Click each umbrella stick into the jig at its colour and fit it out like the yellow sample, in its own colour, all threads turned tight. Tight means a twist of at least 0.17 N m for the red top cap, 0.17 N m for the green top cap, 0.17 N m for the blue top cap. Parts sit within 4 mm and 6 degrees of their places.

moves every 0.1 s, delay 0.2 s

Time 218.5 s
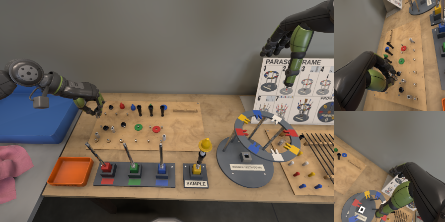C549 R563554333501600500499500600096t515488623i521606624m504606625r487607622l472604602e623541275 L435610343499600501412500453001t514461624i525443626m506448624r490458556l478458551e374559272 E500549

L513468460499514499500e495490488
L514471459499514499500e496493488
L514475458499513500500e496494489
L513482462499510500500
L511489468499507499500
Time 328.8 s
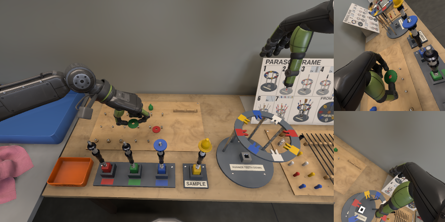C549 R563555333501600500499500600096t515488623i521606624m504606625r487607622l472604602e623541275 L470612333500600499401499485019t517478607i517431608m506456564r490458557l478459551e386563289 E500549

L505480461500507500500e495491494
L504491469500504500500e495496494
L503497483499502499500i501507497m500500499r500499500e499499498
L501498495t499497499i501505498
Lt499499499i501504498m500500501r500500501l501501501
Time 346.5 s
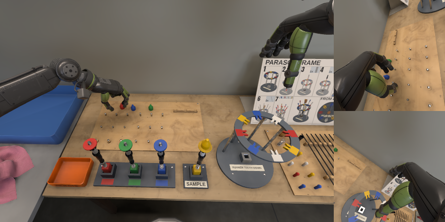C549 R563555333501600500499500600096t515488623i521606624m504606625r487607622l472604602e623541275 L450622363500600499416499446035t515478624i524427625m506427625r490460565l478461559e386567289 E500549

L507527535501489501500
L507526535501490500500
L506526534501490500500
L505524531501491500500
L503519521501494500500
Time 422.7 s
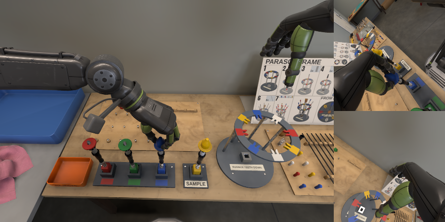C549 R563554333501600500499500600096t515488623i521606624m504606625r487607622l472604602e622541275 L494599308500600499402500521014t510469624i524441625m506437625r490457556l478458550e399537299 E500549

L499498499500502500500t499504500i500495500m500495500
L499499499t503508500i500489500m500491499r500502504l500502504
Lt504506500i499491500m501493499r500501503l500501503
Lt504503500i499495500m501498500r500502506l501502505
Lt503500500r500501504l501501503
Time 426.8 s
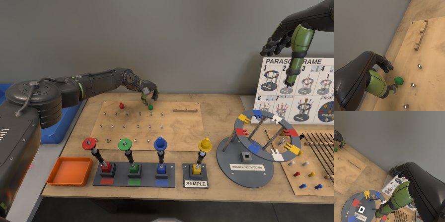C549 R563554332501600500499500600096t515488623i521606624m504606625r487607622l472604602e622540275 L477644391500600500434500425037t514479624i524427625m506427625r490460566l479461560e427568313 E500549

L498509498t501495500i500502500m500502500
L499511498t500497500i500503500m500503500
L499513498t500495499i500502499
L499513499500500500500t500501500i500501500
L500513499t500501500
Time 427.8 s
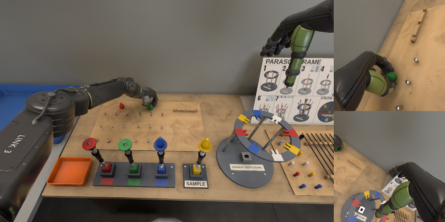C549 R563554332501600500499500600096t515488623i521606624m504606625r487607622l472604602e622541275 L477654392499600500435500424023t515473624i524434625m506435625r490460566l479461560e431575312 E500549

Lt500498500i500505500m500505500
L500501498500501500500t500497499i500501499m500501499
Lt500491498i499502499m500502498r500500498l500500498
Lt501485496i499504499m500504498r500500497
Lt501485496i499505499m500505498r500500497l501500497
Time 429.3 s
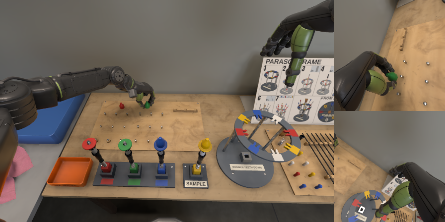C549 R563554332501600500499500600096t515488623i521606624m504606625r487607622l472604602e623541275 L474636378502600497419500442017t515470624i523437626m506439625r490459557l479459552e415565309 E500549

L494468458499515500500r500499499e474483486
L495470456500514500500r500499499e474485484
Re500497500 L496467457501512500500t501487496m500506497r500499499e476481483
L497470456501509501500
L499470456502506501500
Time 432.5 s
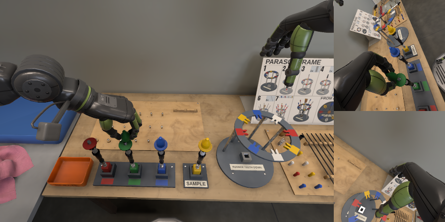C549 R563554333501600500499500600096t515488623i521606624m504606625r487607622l472604602e623541275 L471595311500600500403500475017t515470624i524437625m507439625r490457556l478458551e378541277 E500549

L498502497
L499505498
L500505499e499500500
L500505499e501498501
L500505499
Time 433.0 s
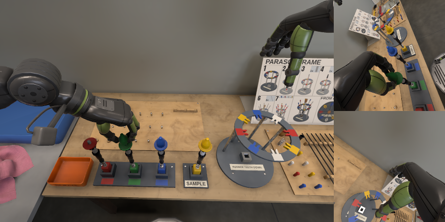C549 R563554333501600500499500600096t515488623i521606624m504606625r487607622l472604602e623541275 L470596309500600499403500475017t515470624i524437625m507439625r490457556l478458551e377542276 E500549

L500504499
L500502499
L500499499t501489497i499505499m499505498
Li499506499
Lt502489497
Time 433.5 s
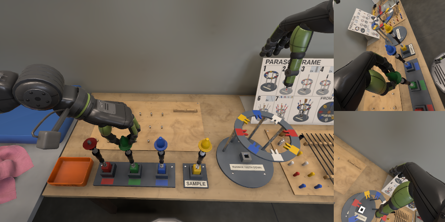C549 R563554333501600500499500600096t515488623i521606624m504606625r487607622l472604602e623541275 L470598309500600499403500475016t515470624i524437625m506439625r490457556l478458551e377542276 E500549

Li499506498
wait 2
L499501499t501491498i499505499m500503499
L499502499501501500500
L500501499501506500500t501490497
L500501499500514500500t502489497i499506498m500504498
L500501499500528500500t502487496i499507498m500505498e506518514
L500501499500540500500t501487496
L500501499499549500500t500487496
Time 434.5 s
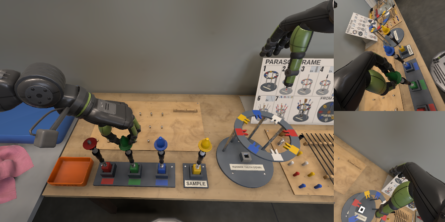C549 R563554333501600500499500600096t515488623i521606624m504606625r487607622l472604602e623541275 L470599310500600500401500484016t516469624i524437625m506440625r490457556l478458551e378542278 E500549

L500500499500556500500
L500500498500560500500t499488496i499508497
L500500497500561500500
L501500497500560500500e545499536
L501499497500560501500e545493531
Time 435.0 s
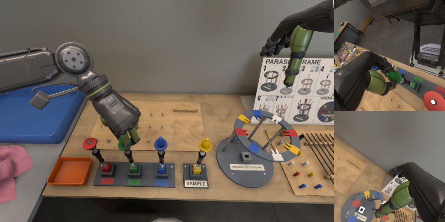C549 R563554333501600500499500600096t515488623i521606624m504606625r487607622l472604602e623541275 L470598309500600500427500568015t516469624i524437625m506440625r490457556l478458551e390550294 E500549

L500499498500562501500e544491526
L500499498500561500500e543475519
L499499498500546500500t500493498i499504499m500502499e533467510
L499499498500522501500t500501500i500501500m500501500
Lt500502500i500498500m500498500
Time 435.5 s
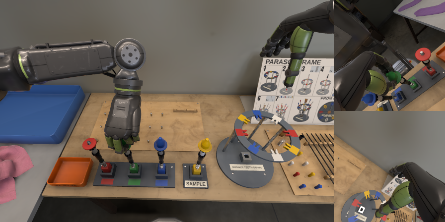C549 R563555333501600500499500600096t515488623i521606624m504606625r487607622l472604602e622541275 L470599308500600500529500596015t516469624i524437625m506440625r490457556l478458551e412545308 E500549

Lt500504500i500496500m500496500
Li500495500m500495500
Lt500503500i500498500
Li500499500m500495500r500500503l500500502
L499498499500487500500t499501500i500499500r500502506l500501503
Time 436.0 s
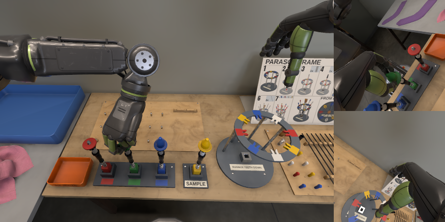C549 R563554333501600500499500600096t515488623i521606624m504606625r487607622l472604602e622541275 L470599308499600499546501589024t516474624i524433625m506437625r490457556l478458551e416540309 E500549

L498496500501464499500m500497500r500501504l500501503e478498490
L497496501501447499500r500502505l501502505e464497482
L497497500500441500500r500501504e459498477
L499499499500441500500r500502503l500500503
L500499499500441499500r500500502l500500502e457500468
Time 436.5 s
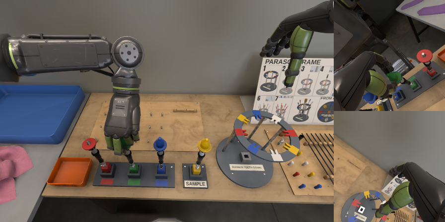C549 R563555333501600500499500600096t515488623i521606624m504606625r487607622l472604602e622541275 L470598309500600500502500600029t515475624i524431625m506431625r490458562l478460555e407539305 E500549

L499499499500441499500r500500502
L498499499500441499500e463497461
L499499499500445499500
L499499499501451499500
L500499499500456500500t500498500i500502500m501503500e485488474
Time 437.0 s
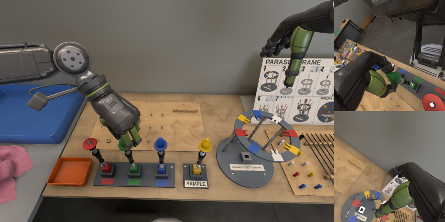C549 R563554333501600500499500600096t515488623i521606624m504606625r487607622l472604602e623541275 L470598309500600499412500547029t515475624i524431625m506431625r490460566l478460559e386539288 E500549

L500498499500467499500t500496500i500504500m501504500
L501498499500480499500m500504500
L500499499500489500500t500497500i500504500m500504500
Lt500500501i500504500m500504500
L500500499500503500500t500502500i500502500m500504500
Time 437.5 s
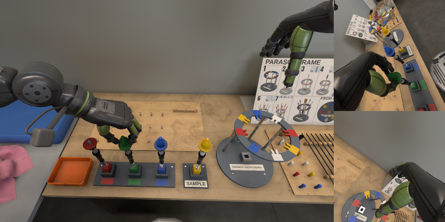C549 R563554333501600500499500600096t515488623i521606624m504606625r487607622l472604602e623541275 L470598309501600500402501480022t515472624i524434625m507435625r490460566l478460559e379535276 E500549

L500500498500510500500t500499500i499500500m499500500
L500500499500524500500t501492498i499502499m500501499r500500499e504515513
L499500499500539501500t501487497i499504499m500502499r500500497l501500497e509524523
L500500499500548500500t500491498i500504499
L500499499500554500500t500492498i500505499m500503499r500500497
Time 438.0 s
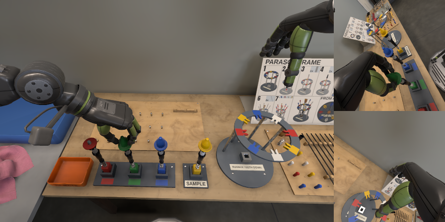C549 R563554333501600500499500600096t515488623i521606624m504606625r487607622l472604602e623541275 L470598309500600500400500494020t515472624i523436625m506438625r490460566l478460559e379537278 E500549

L501499499500558500500t500491497i499506498m500504498r500500497l500500498e535504540
L501500499500559500500t500489497i499507498m500505498r500500497l500500498
L500499498501560500500t500488497i499507498r500500497l500499498e543502536
L500499498501560500500r500500497l501499498e545495531
L499499498501560501500l500499498e545491526
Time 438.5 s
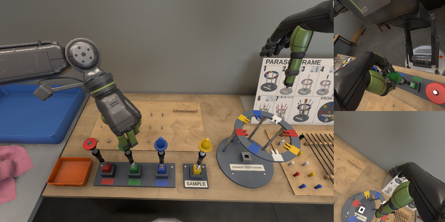C549 R563554333501600500499500600096t515488623i521606624m504606625r487607622l472604602e623541275 L470598309500600499440501580018t516470624i524436625m506438625r490460561l479460555e394544296 E500549

L499499499501559501500r500499498l500499498e543491521
L499499499500550501500t500493498i499504499m500503499l500500499e535484513
L499499499500527501500t500499500i500501500m500501500r500500501l500500501
Lt500502500i500498500m500498500
Lt500504500i500496500m500496500
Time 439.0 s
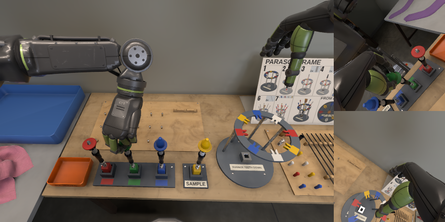C549 R563554333501600500499500600096t515488623i521606624m504606625r487607622l472604602e622541275 L470598308500600499541501591018t516470624i524436625m506438625r490459558l479459552e414539308 E500549

Li500496500m500496500
Lm500497500
L499499499m500497500r500500502l500500502
Lt499501500r500500504l500500503
Lm500498500l501502504
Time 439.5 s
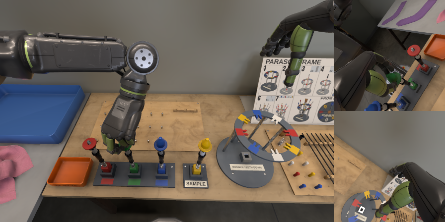C549 R563554333501600500499500600096t515488623i521606624m504606625r487607622l472604602e622541275 L470598308500600500547501588027t516475624i524432625m506434625r491460559l478459553e416538309 E500549

L498499499r499499503
Lr500500502l500501503
Li500499500r500500502l500500502
Lr500500502
hold
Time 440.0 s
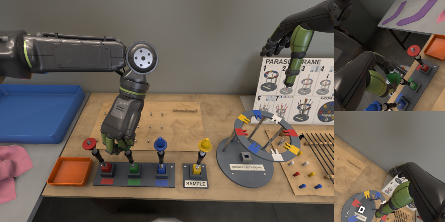C549 R563554333501600500499500600096t515488623i521606624m504606625r487607622l472604602e622541275 L469597308500600500547501589029t515475624i524431625m506431625r490459564l479461558e416538308 E500549

L499500499500499500500r500500501
L499500499500480499500
L500499499501457499500e475500489
L499499500500444500500
L499499500500441500500e460500477
L499500499500440499500
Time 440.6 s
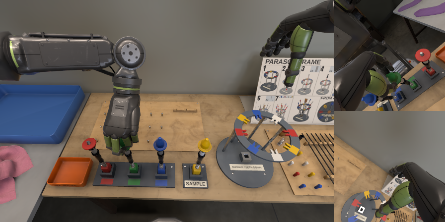C549 R563554333501600500499500600096t515488623i521606624m504606625r487607622l472604602e622541275 L470598308500600500507500600029t515475624i524430625m506431625r490459566l479461559e410539306 E500549

L499499499500441499500e457498466
L499499499500441499500
L499499499500442499500e465494461
L499499499500447499500
L499499499500452499500
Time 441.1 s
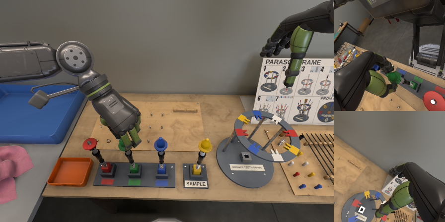C549 R563554333501600500499500600096t515488623i521606624m504606625r487607622l472604602e623541275 L470598309500600500414500551029t515475624i524430625m506431625r490459566l479461559e389538291 E500549

L500499498500459500500t500496500i500505500m500504500e488486476
L500499498500471500500
L501499499500483499500t500496500i500505500m500504500
L500499499500491500500t500496500i500505500m500504500
L499499499500498500500t500501500i500505500m500504500
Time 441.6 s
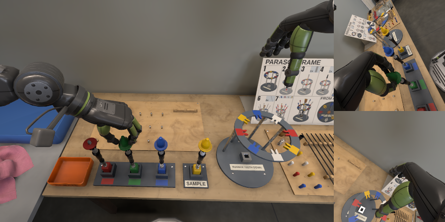C549 R563554333501600500499500600096t515488623i521606624m504606625r487607622l472604602e623541275 L470598309501600500402501481022t515472624i524435625m506434625r490459566l479461559e379532276 E500549

L499499499500506500500i500501500m500504500
L500499499500514500500t500498499i499502499m499500500
L500500499500529501500t501490498i499504499m500501499r500500499l500500499e504521517
L500500499500541501500t501487497i499506498m500502498r500500497l500500497
L500500500500549500500t500490498i499505499m500502499l501500497
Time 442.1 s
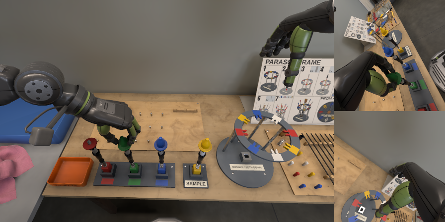C549 R563554333501600500499500600096t515488623i521606624m504606625r487607622l472604602e623541275 L470598309500600500400500491020t515473624i524437626m506438625r490459566l479461559e379533276 E500549

L501499499500556500500t499490498i499506499m500504499r500500497
L501499498500559500500t499489497i499507498r500500497l501499498
L501499498500561500500t500488497m500506498l500500498e540502538
L500499498500561500500t500486496i499508497r500500497l500500498
L500499498501560500500r500500497l500500498e546495530
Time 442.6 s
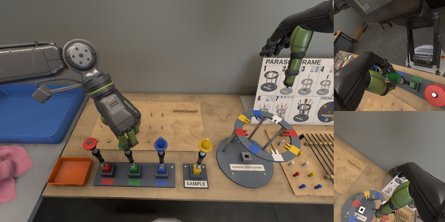C549 R563554333501600500499500600096t515488623i521606624m504606625r487607622l472604602e623541275 L470598309500600500437500578017t515470624i524438626m506437625r490460561l479460555e391542293 E500549

L499499498501559500500l500499498e542491523
L499499499501560501500t500487496i498507498r500500498e541490519
L499499499501544501500t500494498i499503499m500503499r500500499e531491512
L499499499501519501500t500501500i501500500m500499500r500500501l500501501
Lt500502500i500498500m500498500
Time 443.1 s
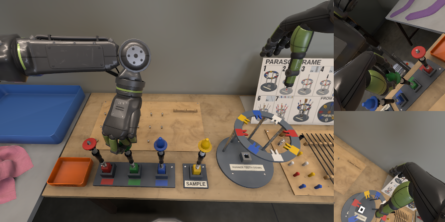C549 R563554333501600500499500600096t515488623i521606624m504606625r487607622l472604602e622541275 L470598308501600499539500592017t515470624i524438626m506438625r491460558l479459553e412540307 E500549

Lt500504500i500496500m500495500
Lt500505500i499493500m500494500r500500502l500500502
Li500495500r500500504l500500503
Lt500501500m500498500l500500503
L500498499500485500500r499500504l500500503
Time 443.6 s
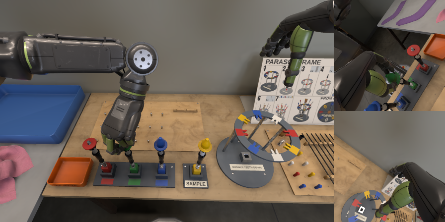C549 R563554333501600500499500600096t515488623i521606624m504606625r487607622l472604602e622541275 L470598308500600500547500588028t515476624i524432626m506432625r491460560l478460555e416538309 E500549

L500498499500461500500e480499491
L499498499500446500500r500500502l500500502
L498499499500441500500e461500478
L499500499500440499500r500500501l501500501
L499499499500441499500e458499468
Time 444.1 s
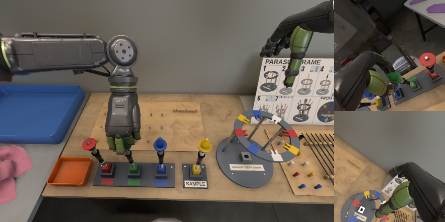C549 R563555333501600500499500600096t515488623i521606624m504606625r487607622l472604602e622541275 L470598308499600500490500599030t515476624i524431626m506431625r490460565l478461559e408538305 E500549

L499498499500440499500
L499499499500441500500e463494461
L499500499500445500500
L499499499501451499500
L500499499501457499500t500496500i500506500m500504500e486487474
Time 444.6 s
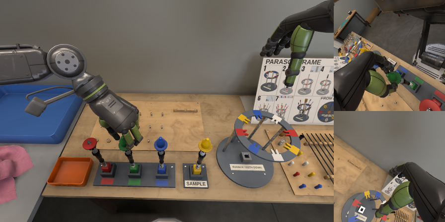C549 R563554333501600500499500600096t515488623i521606624m504606625r487607622l472604602e623541275 L470598309499600499407499536030t515476624i524431626m506431625r490460566l479461559e387537287 E500549

L500499499500468499500m500505500
L500498499500481499500t499496500i499506500m500505500
L500499499500490500500t499496500i499507500m500505500
Lt500496500i500501499m500505500
L500499499500504500500t500501500m500505500
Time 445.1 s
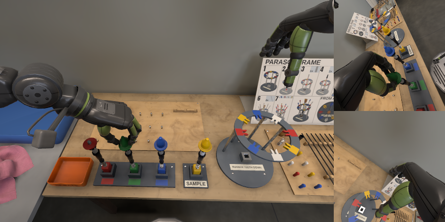C549 R563555333501600500499500600096t515488623i521606624m504606625r487607622l472604602e623541275 L470598309501600500402501478021t515472624i524436626m506436625r490460566l479461559e379532276 E500549

L500500499500512500500t501495499i499505499m500501499
L500500499500526501500t501490497i499508499m500503498r500500497l500500498e502518514
L499500499500539501500t501489497m500502498e509526524
L499500499500549500500t500489497i499507498m500503499r500500497l501500497
L500500500500555500500t500489497r500500497
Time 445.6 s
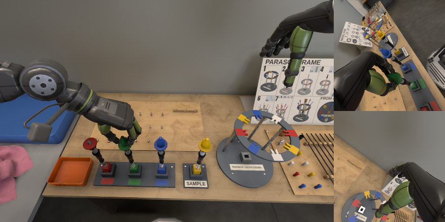C549 R563554333501600500499500600096t515488623i521606624m504606625r487607622l472604602e623541275 L470598309500600500400500503018t515472624i524438626m506439625r490460564l479461558e380535278 E500549

L500499499500558500500t500488497i498509497m500504498l501499498e535504539
L500499499500559500500t500486496m500505498r500500497l500500498
L500499498500560500500l500500498e544501536
L500499498500560500500r500499497l500500498e545497531
L500499498500560500500i499509497l500499498e546492526
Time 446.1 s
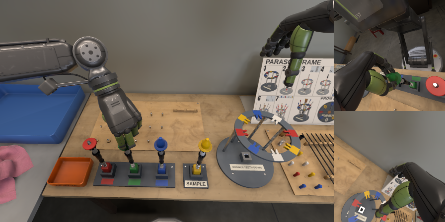C549 R563554333501600500499500600096t515488623i521606624m504606625r487607622l472604602e623541275 L470598309500600500451500587017t515471624i524439626m506439625r490460560l479460555e394542296 E500549

L499499498501560501500r500499498l500499498
L499499499501548501500t500492498i499505498m500503499l500500499e531489512
L499499499500525501500t500499500i499500500m500501500r500501501l500501501
Lt500502500i499498500m500498500
Lt500504500i500496500m500496500
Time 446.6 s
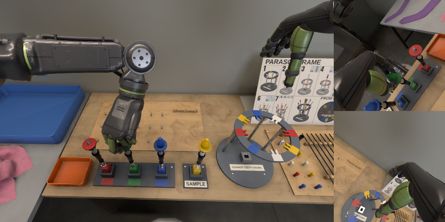C549 R563555333501600500499500600096t515488623i521606624m504606625r487607622l472604602e622541275 L470598308500600499546501589018t515471624i524438626m507438625r490459557l478459552e415539308 E500549

L498499500t500505500i500492500m500493500r500500502l501500502
Li500493500m500494500l500500503
L499499499t500501500i500497499r500499504l500500503
L499499499501489500500t500499500r500500504l500500503
L500499499501466499500i500501500r500500504e481501492
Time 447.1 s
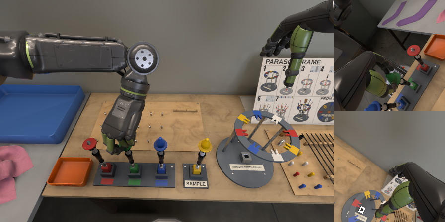C549 R563554333501600500499500600096t515488623i521606624m504606625r487607622l472604602e622541275 L470598308499600499547501588031t515477624i524430626m507431625r490460560l478460555e416538309 E500549

L500499499501448499500l500500502
L498499499500441499500r500500502e461501479
L498500499500440499500
L499499499500440499500l501501501e458499469
L500499499500441499500
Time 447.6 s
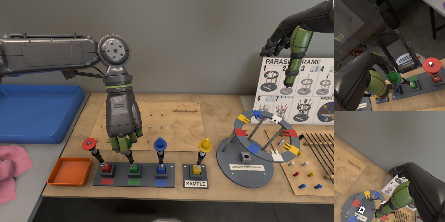C549 R563554333501600500499500600096t515488623i521606624m504606625r487607622l472604602e622541275 L470598309500600500472500596030t515476624i524431626m507431625r490460565l478460559e404538303 E500549

L499499499500440499500e461495460
L499499499500444499500
L499499499501450499500
L500499499501455500500t500498500i500503500m500502500e485486473
L500499499500465499500t500495500i500506500m500504500
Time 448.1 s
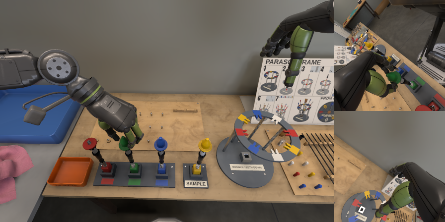C549 R563554333501600500499500600096t515488623i521606624m504606625r487607622l472604602e623541275 L470598309500600500402500522030t515476624i524431626m507431625r490460566l479461559e384537284 E500549

L500498499500479499500i500506500m500504500
L500499499500489500500t500495500i500506500m500505500
L500500499500495500500t500496500i500501499m500505500
L500499499500502500500t500501500m500505500
L499499499500509500500t500498499i499502499m499500500
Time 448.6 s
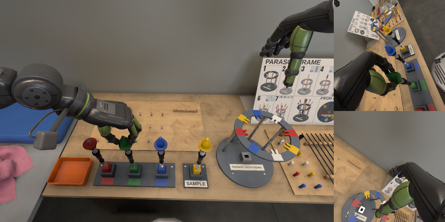C549 R563554333501600500499500600096t515488623i521606624m504606625r487607622l472604602e623541275 L470598309501600501403501476020t515472625i524437626m507436625r490460566l479461559e379532275 E500549

L500500499500523500500t501493498i499506499m500502499r500500499e502516512
L499500499500537501500t501487497i499507499m500503498r500500497l500500498e507526522
L499500499500547501500m500504498l501500497
L500500499500554500500t500488497i499508498r500500497
L500500498500559500500t500487496m500505498r500500497l501499497e533507539
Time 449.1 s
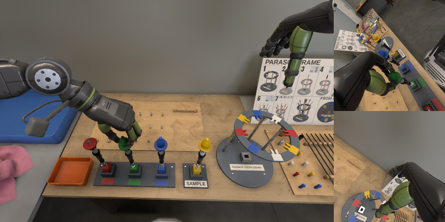C549 R563555333501600500499500600096t515488623i521606624m504606625r487607622l472604602e623541275 L470598309500600500401500516018t515470624i524437626m506438625r491460564l479461558e381538280 E500549

L500500498500560500500t500486496i499509497
L500499498500560501500r500500497l500500498e544500537
L500499498500560501500t501486496r499500497l500500498e546497533
L500499499500560501500l500500498e545492527
L499499499501560501500e542492521
